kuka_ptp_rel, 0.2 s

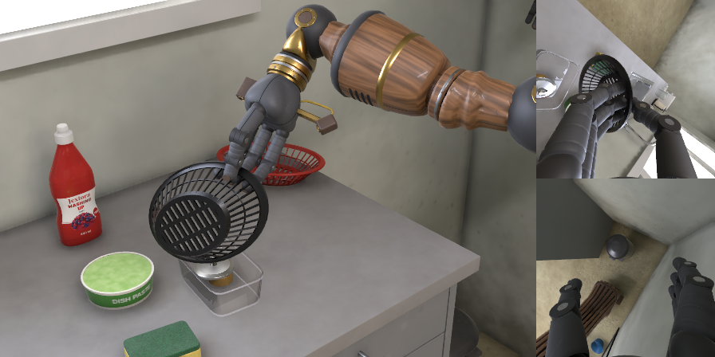R joints 45 11 72 32 -108 66, 693 -251 205, 15 36 -92, 50 -83 -24, 126, tips 0 -75 145, 23 74 147, 0 74 147, -23 74 147. L joints 20 58 76 6 -97 -83, 453 809 251, -15 74 -66, -41 56 72, 0, tips 0 10 144, 23 -9 146, 0 -6 146, -23 -8 146. Torso joints 917. Camera -280 1297 702, 71 -53 -47, -61 -79 -3

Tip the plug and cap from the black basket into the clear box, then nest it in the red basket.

R: PTP_REL {A1 0.21, A2 0.10, A3 -0.63, A4 0.07, A5 0.31, A6 -0.24}
L: PTP_REL {A1 1.91, A2 2.28, A3 -1.15, A4 9.58, A5 0.57, A6 2.32}
L: SET_thumb({thumb_x 0.0, thumb_y -2.0, thumb_z -2.0})
L: SET_index({index_x 0.0, index_y 2.2, index_z -0.2})
L: SET_middle({middle_x 0.0, middle_y 1.0, middle_z -1.0})
L: SET_ring({ring_x 0.0, ring_y 2.0, ring_z -1.0})
